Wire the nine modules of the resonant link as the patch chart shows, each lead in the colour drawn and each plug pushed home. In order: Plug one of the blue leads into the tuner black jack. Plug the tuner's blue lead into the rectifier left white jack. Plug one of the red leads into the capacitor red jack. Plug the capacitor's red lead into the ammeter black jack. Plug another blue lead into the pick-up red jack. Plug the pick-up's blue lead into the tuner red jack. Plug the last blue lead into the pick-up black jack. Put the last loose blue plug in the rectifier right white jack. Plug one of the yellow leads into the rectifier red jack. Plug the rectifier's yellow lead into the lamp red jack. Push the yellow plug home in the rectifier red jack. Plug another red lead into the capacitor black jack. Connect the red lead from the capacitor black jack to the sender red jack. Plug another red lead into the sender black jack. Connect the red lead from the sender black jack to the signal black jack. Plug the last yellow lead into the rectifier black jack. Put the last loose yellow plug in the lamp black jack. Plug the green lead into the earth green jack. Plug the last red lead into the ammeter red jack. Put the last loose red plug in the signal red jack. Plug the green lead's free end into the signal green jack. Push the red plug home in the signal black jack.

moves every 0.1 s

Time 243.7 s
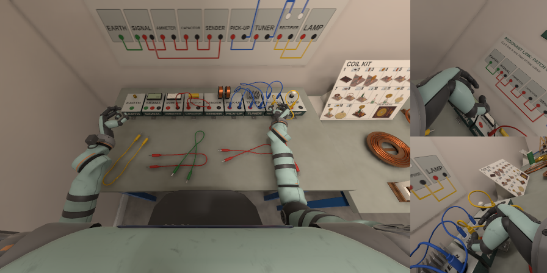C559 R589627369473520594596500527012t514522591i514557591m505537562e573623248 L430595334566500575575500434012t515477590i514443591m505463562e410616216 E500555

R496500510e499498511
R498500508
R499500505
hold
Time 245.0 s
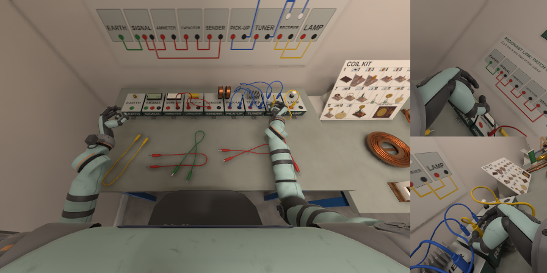C559 R588628373474521594596500527004t514525591i516547593m505537562e572622252 L430595334566500575575500434012t515477590i514443591m505463562e410616216 E500555

Rt501512494i502488492m500500498
Rt503521488i504483486m500500497
Rt503522487i504481485
Rm500500497
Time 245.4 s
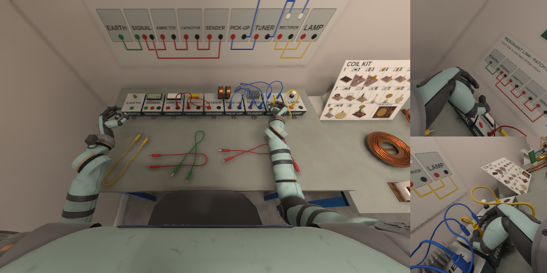C559 R588628373474520594596500527001t514528590i516546591m505537559e572622252 L430595334566500575575500434012t515477590i514443591m505463562e410616216 E500555

Rt503521487
Rt504522487i505480485m500500497
hold
hold
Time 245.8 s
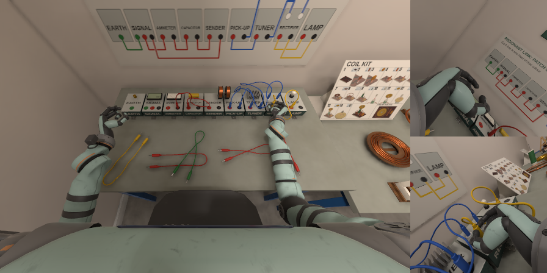C559 R588628373474520594596500527000t514528590i515546592m505537556e572622252 L430595334566500575575500434012t515477590i514443591m505463562e410616216 E500555

Rt504523485i505479483m500500498
R500499500
hold
Rm500500498
hold
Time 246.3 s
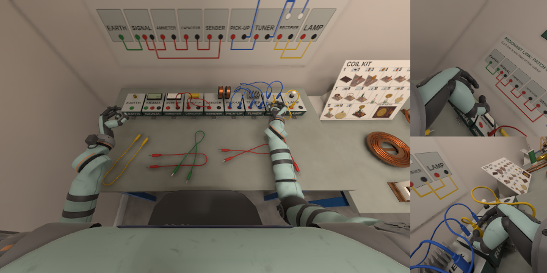C559 R588628373474520594596500527000t514529590i516546592m505537554e572622252 L430595334566500575575500434012t515477590i514443591m505463562e410616216 E500555

hold
Rt503520487i504481485
Rt502511494i502491492m500500504
Rt500499500i499504498m500501506
Rt500495501i499509499m500500507
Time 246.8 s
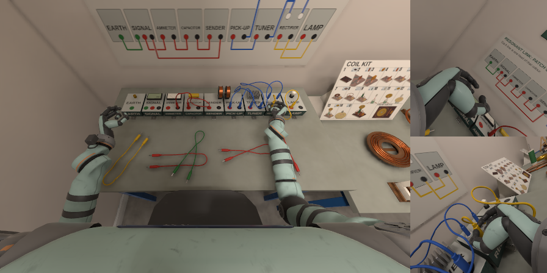C559 R588628373474521594596500527002t515528590i515549591m505537558e572622252 L430595334566500575575500434012t515477590i514443591m505463562e410616216 E500555

R501499499t500494502i499509500m500500502
Rt500494501i499507501m500500502
Rt500498500i499502501m500500502
Rt500500499m500500503
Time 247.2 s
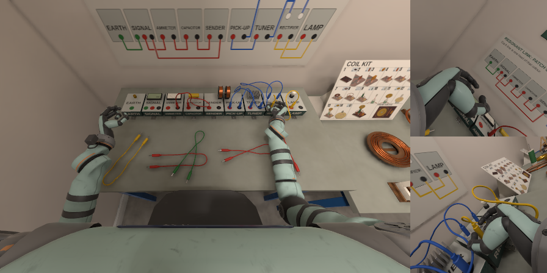C559 R588628373474521594596500527011t515523591i514556592m505537561e572622252 L430595334566500575575500434012t515477590i514443591m505463562e410616216 E500555

R500498500i500499500
R500498501
hold
hold
R500499499t500502500i500497500
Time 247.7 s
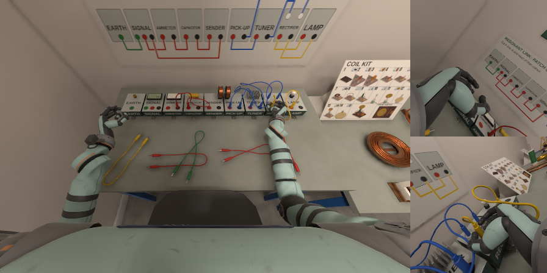C559 R588628373474520594596500527010t514523591i514556592m505537562e572622253 L430595334566500575575500434012t515477590i514443591m505463562e410616216 E500555

Rt500504500i501495500
Rt500504500i501495500
Rt500503500i501495500
Rt500502500i500495500
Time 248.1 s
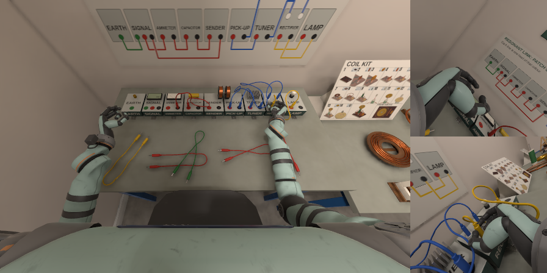C559 R588628373474520594596500527004t515527591i515551592m505537562e572622253 L430595334566500575575500434012t515477590i514443591m505463562e410616216 E500555

Rt500498500i500495500
Ri500499499
Rt501508496i502491495m500500499
Rt502518490i503485489m500500497
